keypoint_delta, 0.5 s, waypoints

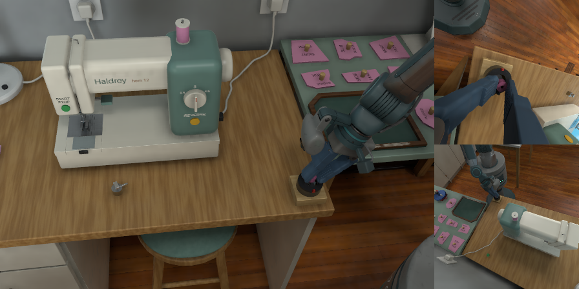R 242 762 553, -40 91 -6, -91 -41 -12, 18. Camera 833, 3 77 64, 100 -4 0

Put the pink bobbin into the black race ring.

R501505499493497499507503501
